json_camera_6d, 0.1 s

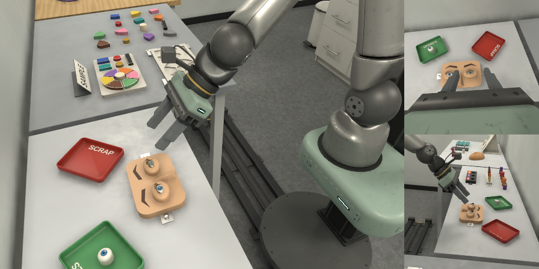R -90 -3 603, -64 70 31, -36 -63 69, 59. Camera 513, 0 -73 -68
{"arm": {"position": [-0.090, -0.003, 0.603], "rotation": [-0.676, -0.329, -0.659, -0.362, -0.631, 0.686], "gripper": 0.059}}

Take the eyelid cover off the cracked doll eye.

{"arm": {"position": [-0.095, 0.011, 0.608], "rotation": [-0.675, -0.328, -0.661, -0.364, -0.632, 0.685], "gripper": 0.059}}
